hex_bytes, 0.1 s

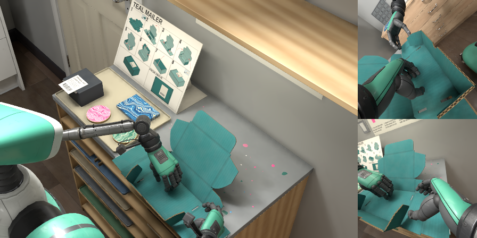R 63 1209 811, -44 64 63, 77 -9 63, 63, tips 16 8 124, 21 86 125, 4 86 126, -12 86 122, -27 88 109. L -46 1246 960, 5 100 4, -64 0 77, 36, tips 15 -21 124, 21 -72 125, 4 -72 125, -12 -73 122, -28 -75 109. Base. Camera 2083, 0 70 71, 100 -1 0

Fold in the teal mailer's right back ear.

7AD8747A788F7F88AE5977EE8048008008008008008008008008008008008008008008008008008008009DB800800800800800800800800800800800800800800800800800800
